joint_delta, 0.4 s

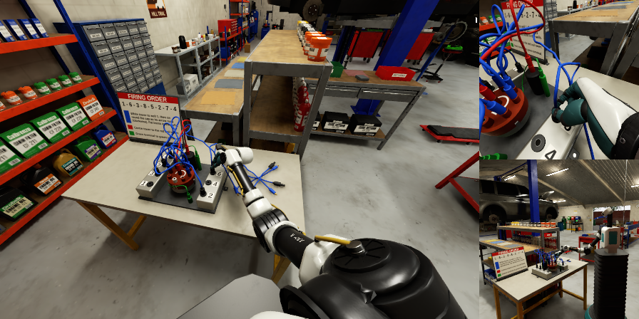R joints 32 10 72 29 -55 29, 660 -230 128, 24 60 -76, 92 -38 0, 0, tips 16 38 124, 16 55 125, 7 45 63, -10 43 56, -22 42 51. Torso joints 435. Base. Head -30 42. Camera 65 -45 725, 64 -37 -67, -50 -87 0

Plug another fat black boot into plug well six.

R498502507501495502500t503525488i505475486m500500502r500499502l501499502
